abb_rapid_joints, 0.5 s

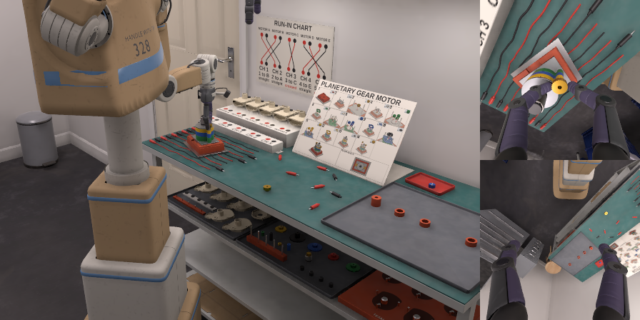R joints 154 -8 -141 68 -74 79 55, 385 -140 638, 0 0 -100, 0 100 0, 126, tips 0 -74 146, 0 74 147. L joints -4 3 60 100 24 -101 9, 125 563 118, -1 0 -100, 3 -100 0, 23, tips 0 20 146, 0 -20 147. Torso joints 711. Base. Camera 529 -1328 809, -14 91 -40, 99 14 -1
T_ROB_R: MoveAbsJ [153.7,-7.9,-141.2,67.6,-73.9,79.0,54.7], vmax, fine, tool0;
T_ROB_R: g_MoveTo 126.1;
T_ROB_R: Set_thumb [0.0,-74.4,146.1];
T_ROB_R: Set_index [0.0,73.6,146.7];
T_ROB_L: MoveAbsJ [-3.9,2.9,59.7,99.6,23.6,-101.0,9.0], vmax, fine, tool0;
T_ROB_L: g_MoveTo 23.5;
T_ROB_L: Set_thumb [0.0,20.1,145.6];
T_ROB_L: Set_index [0.0,-20.0,146.8];
Set_torso [710.6];
Set_base [0.0,0.0,0.0];

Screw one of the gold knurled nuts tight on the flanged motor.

T_ROB_R: MoveAbsJ [153.7,-7.8,-141.1,67.7,-74.0,78.9,54.6], vmax, fine, tool0;
T_ROB_L: MoveAbsJ [-1.4,0.9,66.1,100.4,8.4,-100.4,-21.9], vmax, fine, tool0;
T_ROB_L: g_MoveTo 4.5;
T_ROB_L: Set_thumb [0.0,-1.7,136.9];
T_ROB_L: Set_index [0.0,11.0,131.1];
Set_base [-0.2,0.1,0.0];
